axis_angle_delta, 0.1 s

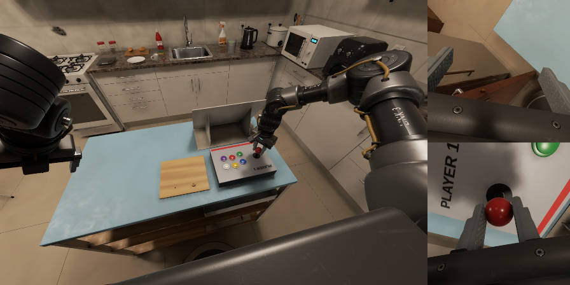R 518 -338 107, 1 0 -100, 84 55 0, 33. L 381 354 382, 5 62 -78, 41 -73 -55, 110. Base. Camera 126 -17 681, 64 -14 -75, -22 -98 0

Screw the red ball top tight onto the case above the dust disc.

right position: 0.0 0.1 -0.2; rotation: -0.45 0.84 0.32 0.1; gripper: 0.0
left position: 0.1 0.0 0.0
base: 0.0 0.0 0.0
